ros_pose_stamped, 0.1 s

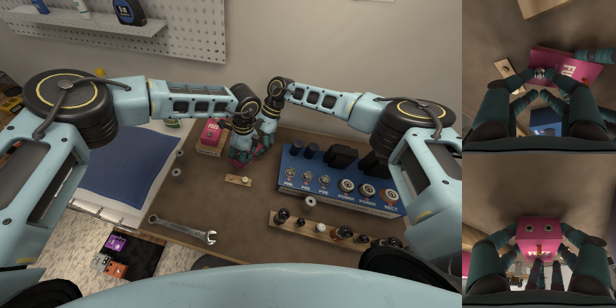R 503 -123 31, -29 35 -89, -77 -64 0, 54, tips 19 -35 131, 19 35 131, -19 35 131, -19 -35 131. L 444 -79 59, -5 -6 -100, 77 -64 0, 12, tips 19 15 131, 19 -14 131, -19 -8 129, -19 9 129. Base. Camera 125 -7 551, 56 -5 -83, -9 -100 0
right_pose: {position: {x: 0.5033, y: -0.1228, z: 0.0309}, orientation: {x: -0.879, y: 0.415, z: 0.212, w: 0.101}}
right_gripper: {position: 0.0542}
right_thumb: {thumb_x: 0.0186, thumb_y: -0.0352, thumb_z: 0.1305}
right_index: {index_x: 0.0186, index_y: 0.0352, index_z: 0.1311}
right_middle: {middle_x: -0.0186, middle_y: 0.0350, middle_z: 0.1310}
right_ring: {ring_x: -0.0186, ring_y: -0.0354, ring_z: 0.1310}
left_pose: {position: {x: 0.4442, y: -0.0787, z: 0.0586}, orientation: {x: 0.904, y: 0.426, z: -0.037, w: 0.015}}
left_gripper: {position: 0.0125}
left_thumb: {thumb_x: 0.0189, thumb_y: 0.0148, thumb_z: 0.1309}
left_index: {index_x: 0.0186, index_y: -0.0139, index_z: 0.1312}
left_middle: {middle_x: -0.0186, middle_y: -0.0085, middle_z: 0.1290}
left_ring: {ring_x: -0.0186, ring_y: 0.0087, ring_z: 0.1293}
base: {forward: 0.0000, left: 0.0000, turn_left: 0.000}

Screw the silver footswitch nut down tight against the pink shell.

right_pose: {position: {x: 0.5035, y: -0.1228, z: 0.0302}, orientation: {x: -0.879, y: 0.415, z: 0.212, w: 0.101}}
right_gripper: {position: 0.0389}
right_thumb: {thumb_x: 0.0186, thumb_y: -0.0211, thumb_z: 0.1285}
right_index: {index_x: 0.0186, index_y: 0.0123, index_z: 0.1261}
right_middle: {middle_x: -0.0186, middle_y: 0.0121, middle_z: 0.1260}
right_ring: {ring_x: -0.0186, ring_y: -0.0133, ring_z: 0.1270}
left_pose: {position: {x: 0.4389, y: -0.0695, z: 0.0580}, orientation: {x: 0.990, y: 0.134, z: -0.040, w: 0.003}}
left_gripper: {position: 0.0000}
left_thumb: {thumb_x: 0.0189, thumb_y: 0.0058, thumb_z: 0.1269}
left_index: {index_x: 0.0186, index_y: 0.0021, index_z: 0.1242}
left_middle: {middle_x: -0.0186, middle_y: 0.0016, middle_z: 0.1250}
left_ring: {ring_x: -0.0186, ring_y: -0.0013, ring_z: 0.1243}
